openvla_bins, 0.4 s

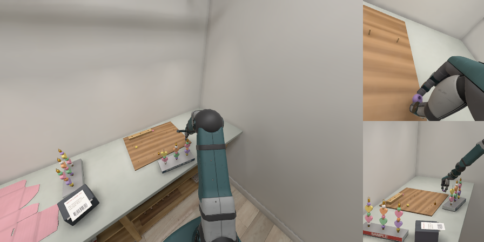R 38 135 974, -12 81 58, 9 -57 82, 6, tips 15 31 124, 16 60 126, 6 44 67. Base. Camera 717, 0 -82 -57

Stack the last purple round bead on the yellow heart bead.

101 107 63 129 117 120 0 128 128 128 128 128 128 128 128 128 128 128 128
